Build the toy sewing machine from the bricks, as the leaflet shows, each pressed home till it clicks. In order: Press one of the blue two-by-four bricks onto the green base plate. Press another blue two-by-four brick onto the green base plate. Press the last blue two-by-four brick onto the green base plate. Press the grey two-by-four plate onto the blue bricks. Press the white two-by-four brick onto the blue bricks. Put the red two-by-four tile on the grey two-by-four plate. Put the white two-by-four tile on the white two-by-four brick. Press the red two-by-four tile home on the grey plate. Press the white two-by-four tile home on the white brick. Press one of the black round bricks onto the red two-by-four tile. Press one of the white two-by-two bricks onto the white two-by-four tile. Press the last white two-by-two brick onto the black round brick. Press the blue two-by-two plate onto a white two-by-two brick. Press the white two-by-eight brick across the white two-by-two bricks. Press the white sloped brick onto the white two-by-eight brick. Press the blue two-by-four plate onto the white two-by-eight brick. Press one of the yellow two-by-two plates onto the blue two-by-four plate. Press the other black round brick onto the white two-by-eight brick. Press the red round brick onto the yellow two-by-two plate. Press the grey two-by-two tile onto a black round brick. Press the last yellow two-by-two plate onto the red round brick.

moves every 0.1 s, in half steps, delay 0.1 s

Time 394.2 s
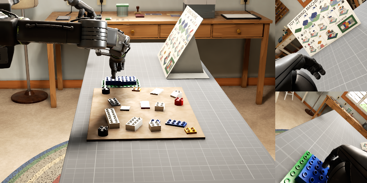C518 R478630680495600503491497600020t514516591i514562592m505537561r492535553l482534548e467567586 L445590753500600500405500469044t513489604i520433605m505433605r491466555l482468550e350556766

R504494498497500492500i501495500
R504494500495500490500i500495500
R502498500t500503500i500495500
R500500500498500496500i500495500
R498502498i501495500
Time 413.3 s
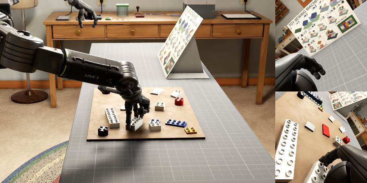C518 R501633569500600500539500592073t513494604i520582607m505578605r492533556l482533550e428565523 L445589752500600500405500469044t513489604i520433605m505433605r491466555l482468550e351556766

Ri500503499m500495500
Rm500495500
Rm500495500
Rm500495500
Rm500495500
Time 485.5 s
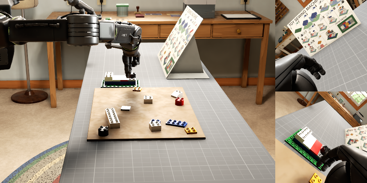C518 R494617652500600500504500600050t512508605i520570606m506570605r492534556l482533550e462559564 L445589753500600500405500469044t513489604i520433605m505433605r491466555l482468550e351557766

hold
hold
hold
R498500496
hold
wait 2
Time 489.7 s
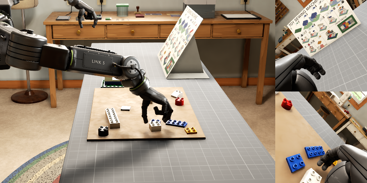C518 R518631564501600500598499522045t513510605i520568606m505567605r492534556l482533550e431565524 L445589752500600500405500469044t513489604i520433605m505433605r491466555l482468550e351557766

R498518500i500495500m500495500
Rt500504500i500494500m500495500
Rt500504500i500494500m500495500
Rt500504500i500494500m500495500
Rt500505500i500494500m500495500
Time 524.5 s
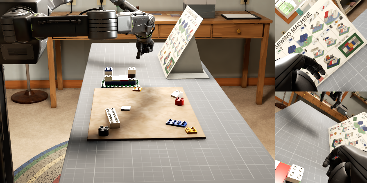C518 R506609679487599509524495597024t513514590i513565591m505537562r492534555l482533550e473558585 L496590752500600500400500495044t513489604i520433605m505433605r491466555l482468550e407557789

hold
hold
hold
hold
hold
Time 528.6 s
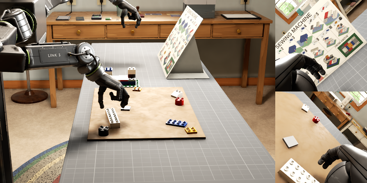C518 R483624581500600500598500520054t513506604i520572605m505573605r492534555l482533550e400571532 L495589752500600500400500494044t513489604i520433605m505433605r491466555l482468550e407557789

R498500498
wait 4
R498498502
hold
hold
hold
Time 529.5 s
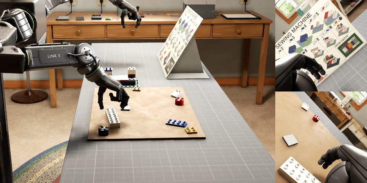C518 R483624581500600500598500520054t513506604i520572605m505573605r492534555l482533550e400572532 L495589752500600500400500494044t513489604i520433605m505433605r491466555l482468550e407557789

R500518500500502500500t500502500i500498500m500498500
R500536500t500505500i500494500m500495500
R498546500
R498540500t500505500i500495500m500495500
R498528500t500504500i500495500m500495500
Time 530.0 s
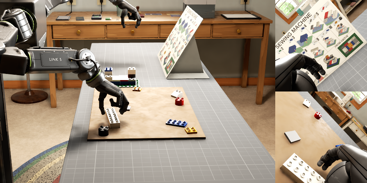C518 R483631581500600500598500519044t513511604i520567605m505568605r492534555l482533550e401571532 L495589752500600500400500494044t513489604i520433605m505433605r491466555l482468550e407557789

R498516500502500500500t500504500i500495500m500495500
R498508500t500504500i500495500m500495500
Rt500504500i500496500m500495500
Rt500504500i500496500m500495500
Rt500504500i500496500m500495500
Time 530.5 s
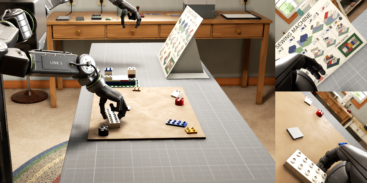C518 R483633581500600501598500519031t513516605i520560605m505560605r492534555l482533550e402571532 L495589752500600500400500494044t513489604i520433605m505433605r491466555l482468550e407557789

Rt500504500i500496500m500495500
Rt499500500i500498500m500499500
Rt500511498i500496499m500496498r500500499
Rt502522493i499491497m500491496r500500497l500500498
Rt503531489i498487496m499487494
Rt503529490m499487495l501500498
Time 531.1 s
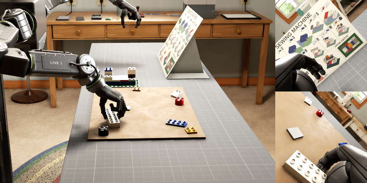C518 R483633581500600501598500519026t513519604i520558605m506558605r492534554l482533549e402571532 L495589752500600500400500494044t513489604i520433605m505433605r491466555l482468550e407557789

Ri498485496m499485495r500500498l501501498
R498496498r500500498
R498486500r500500498l500500498
R499474506500498500500
R499464531500488500500t503529489m500486494r500500498l500500498
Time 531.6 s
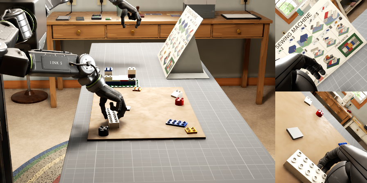C518 R483632581500600501598500519026t513519604i519558605m505557605r492534551l482534546e402571532 L495589752500600500400500494044t513489604i520433605m505433605r491466555l482468550e407557789

R500458559500476500500
R500456597500462500500
R502456628500450500500t502529490r500501498l500501498
R503458648500444500500
R502460654500440500500
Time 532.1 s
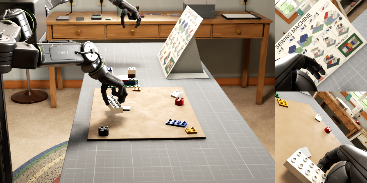C518 R483623599500600500591500542026t513519604i519558605m505557605r492535548l482535543e417566533 L495589752500600500400500494044t513489604i520433605m505433605r491466555l482468550e407557789

R502462656502440500500
R502462656502438500500
R500466656502438500500r500501499e637454580
R500468656502438500500e632452597
R503470658502438500500e624456609
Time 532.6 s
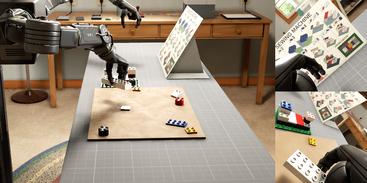C518 R484616629499600499567501574026t513519604i519558605m505557605r492535547l482535543e441558543 L495589752500600500400500494044t513489604i520433605m505433605r491466555l482468550e407557789

R503472658502438500500e614466622
R503476660502438500500e603478628
R503484658504440499500e590492635
R501496650504442499500
R501508634504448499500
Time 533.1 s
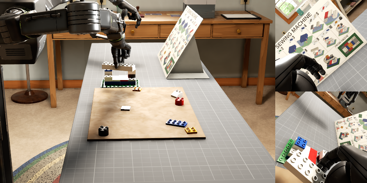C518 R485611667499600499522501598026t513519604i519558605m505557605r492536547l482535543e468551576 L495590752500600500400500494044t513489604i520433605m505433605r491466555l482468550e407557789

R501520599502462500500
R501526563502476500500
R501520530502488500500
R500510510
hold
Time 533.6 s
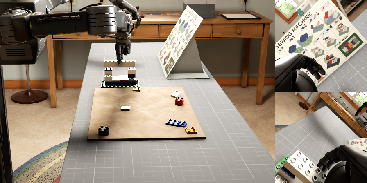C518 R485615684499600499499501600026t513519604i519558605m505557605r492536547l482535543e474556589 L495590752500600500400500494044t513489604i520433605m505433605r491466555l482468550e407557789

hold
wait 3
R499500496
hold
hold
R497498496
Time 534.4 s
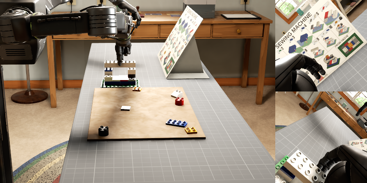C518 R485615684499600500499500600026t513519604i519558605m505557605r492536547l482535543e474557589 L495589752500600500400500494044t513489604i520433605m505433605r491466555l482468550e407557789

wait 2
R498504498502498500500
R498510500502496500500
R498510500502496500500
R498508500
R496502499
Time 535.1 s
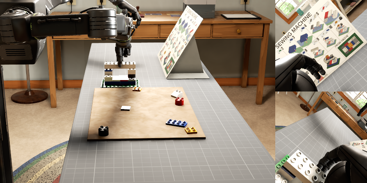C518 R485617684499600501497499600026t513519604i519558605m505557605r492536547l482535543e475559589 L495590752500600500400500494044t513489604i520433605m505433605r491466555l482468550e407557789

hold
R497500496
R499500494
R501500496
R502500500t501529490
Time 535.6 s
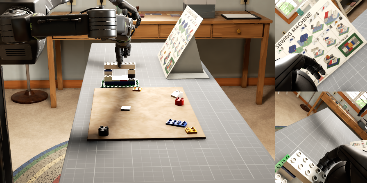C518 R485617684499600501496499600026t513519604i519558605m505557605r492536547l482535543e475559589 L495589752500600500400500494044t513489604i520433605m505433605r491466555l482468550e407557789

R500500502
R496500503
R494500501
R493500497
R495502497
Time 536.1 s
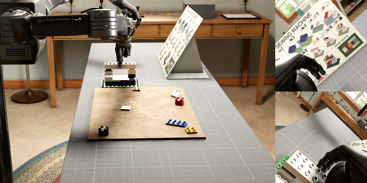C518 R485617685499600501497499600026t512519604i519557605m505557605r492536547l482535543e475559589 L495590752500600500400500494044t513489604i520433605m505433605r491466555l482468550e407557789

R499502496
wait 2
R499492496
R500484498e500490502
R498484498500496500500e501490504
R496490501
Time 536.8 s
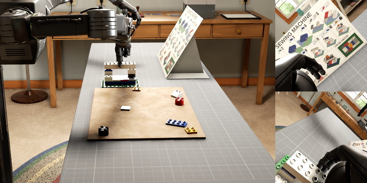C518 R485616684499600501497499600026t512519604i519557605m505557605r492536547l482535543e475559589 L495590752500600500400500494044t513489604i520433605m505433605r491466555l482468550e407557789

R496498501500496500500t504529490i500486496
hold
R498498498
hold
hold
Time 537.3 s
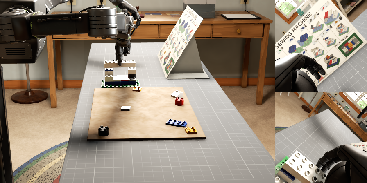C518 R485615685499600501494499600026t512519604i521557605m506557605r492536547l482535543e475558590 L495590752500600500400500494044t513489604i520433605m505433605r491466555l482468550e407557789

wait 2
R502506498500504500500
R504512497500506498500
R502512498
hold
R496502499500502500500
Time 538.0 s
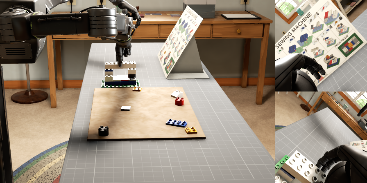C518 R485617685500600500497500600026t512519604i521557605m506557605r492536547l482535543e475558590 L495590752500600500400500494044t513489604i520433605m505433605r491466555l482468550e407557789

Rt504529489
R497500496
R499500494
R501500496
R502502500
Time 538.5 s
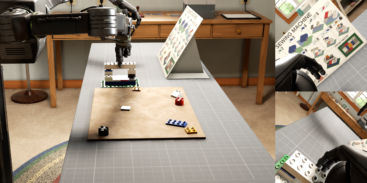C518 R485617684499600500498500600026t513519604i521557605m506558605r492536547l482535543e475558589 L495590752500600500400500494044t513489604i520433605m505433605r491466555l482468550e407557789

R500502502
R499502504
R496500501
R493502497t505529489i497486495
R495502497
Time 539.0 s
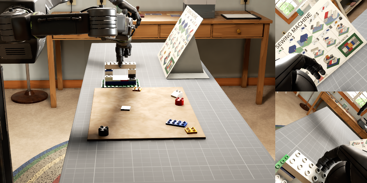C518 R485617685499600500498500600026t513519604i521557605m506557605r492536547l482535543e475558590 L495589752500600500400500494044t513489604i520433605m505433605r491466555l482468550e407557789

R497502496
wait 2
R500504498t505532488i498484495m499484493
R500508498t505534486i498483494m499482492
R499514496t505535485i498482494
R499522496
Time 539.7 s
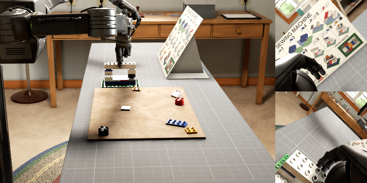C518 R485617685500600500497500600025t513519604i521557605m506557605r492536547l482535543e475558590 L495589752500600500400500494044t513489604i520433605m505433605r491466555l482468550e407557789

R499528496
R497532496t505535485
Rt503535485i496483494m498483493
R497526496
hold
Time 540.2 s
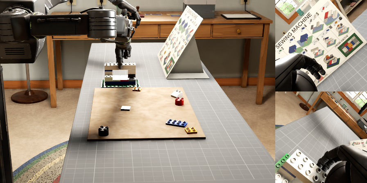C518 R485619685500600501498499600025t513519604i520556604m506557604r492536547l482535543e475559590 L495589752500600500400500494044t513489604i520433605m505433605r491466555l482468550e407557789

hold
R501524496
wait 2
R501510496t503528490i499488496m499488496
R501498496t501510498i500496499m500496499
R501496496t500499500i500501500m500500501
R499494496t500499500m500501500
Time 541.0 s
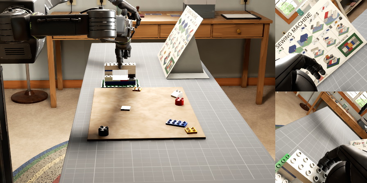C518 R485618685500600500497500600026t513518604i519557604m506557604r492536547l482535543e475559590 L495590752500600500400500494044t513489604i520433605m505433605r491466555l482468550e407557789

R497494496t500499500i499502500m500501500
R495490497t500499500i500502500m500502500
R496482499t500495499i500506500m500505500r500499501l500500501e498484502
R498472498t500490499i500512500m500512500r500498503
R503462493500506500500t500490500i500512501m500512501r500499505l500499503
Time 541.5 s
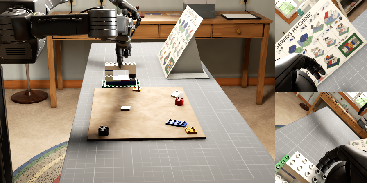C518 R485617685499600500498500600033t512515604i519560605m506560604r492536547l482535543e475558590 L495589752500600500400500494044t513489604i520433605m505433605r491466555l482468550e407557789

R512454488500518500500t500494501i501508501r500499504l501498505
R530460475500540500500
R544472462500560500500i501501500m499502500r500501503l500500503
R555482452500574500500r500501503l500500502
R558488449500578500500e482456479
